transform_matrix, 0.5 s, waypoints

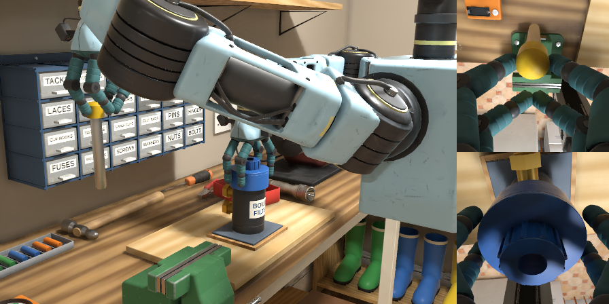R 430 -67 158, 0 0 -100, -9 -100 0, 85, tips 19 -51 131, 19 51 131, -19 50 131, -19 -51 131. L 467 304 350, 0 -1 -100, 5 -100 1, 22, tips 19 19 130, 19 -19 131, -19 -6 127, -19 6 127. Base. Camera -144 830 474, 56 -79 -24, -82 -58 1
right matrix: 0.996 -0.085 -0.002 0.430 -0.086 -0.996 -0.004 -0.067 -0.002 0.004 -1.000 0.158; gripper: 0.085; thumb: 0.019 -0.051 0.131; index: 0.019 0.051 0.131; middle: -0.019 0.050 0.131; ring: -0.019 -0.051 0.131
left matrix: 0.999 0.051 0.001 0.467 0.051 -0.999 -0.006 0.304 0.000 0.006 -1.000 0.350; gripper: 0.022; thumb: 0.019 0.019 0.130; index: 0.019 -0.019 0.131; middle: -0.019 -0.006 0.127; ring: -0.019 0.006 0.127
base: 0.000 0.000 0.000

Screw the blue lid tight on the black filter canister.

right matrix: 0.376 0.927 0.004 0.430 0.927 -0.376 -0.004 -0.067 -0.002 0.006 -1.000 0.159; thumb: 0.019 -0.051 0.132; index: 0.019 0.050 0.131; ring: -0.019 -0.050 0.131
left matrix: 0.999 0.051 0.002 0.466 0.051 -0.999 -0.005 0.304 0.002 0.005 -1.000 0.350; gripper: 0.007; thumb: 0.019 0.006 0.126; index: 0.017 0.002 0.123; middle: -0.019 0.000 0.124; ring: -0.019 0.000 0.124
